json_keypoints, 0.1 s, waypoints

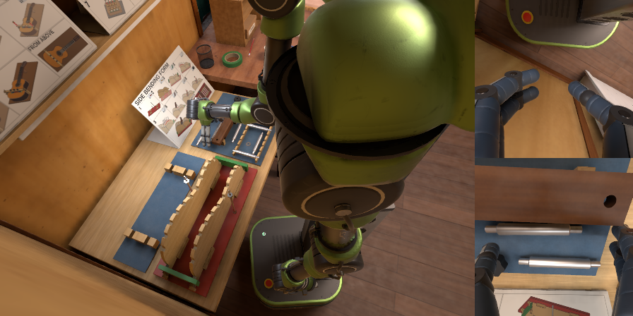R 359 -451 849, 0 0 -100, 30 95 0, 126, tips 0 -75 145, 12 74 147, -12 74 147. L 35 220 661, 0 0 -100, -100 0 0, 34, tips 0 26 146, 12 -25 147, -12 -25 147. Base. Camera 167 391 1846, 6 -56 -83, -99 4 -10
{"right": {"points": [359.3, -450.4, 968.7, 337.2, -520.3, 848.9, 381.2, -381.0, 848.5], "thumb": [0.0, -75.1, 145.2], "index": [11.5, 73.8, 146.5], "middle": [-11.5, 74.3, 146.6]}, "left": {"points": [35.0, 219.6, 780.8, 7.9, 219.9, 660.9, 61.5, 219.9, 660.8], "thumb": [0.0, 25.7, 145.6], "index": [11.5, -25.0, 146.6], "middle": [-11.5, -25.0, 146.6]}, "base": [0.0, 0.0, 0.000]}

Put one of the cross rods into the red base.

{"right": {"points": [353.9, -455.1, 983.9, 330.9, -525.0, 864.1, 375.9, -385.9, 863.6], "thumb": [0.0, -75.3, 145.0], "index": [11.5, 73.5, 146.4], "middle": [-11.5, 74.4, 146.5]}, "left": {"points": [35.1, 219.6, 780.7, 7.4, 220.4, 660.9, 61.6, 220.0, 660.6], "thumb": [0.0, 26.2, 145.8], "index": [11.5, -25.3, 146.7], "middle": [-11.5, -25.3, 146.7]}, "base": [-0.2, -0.6, 0.000]}
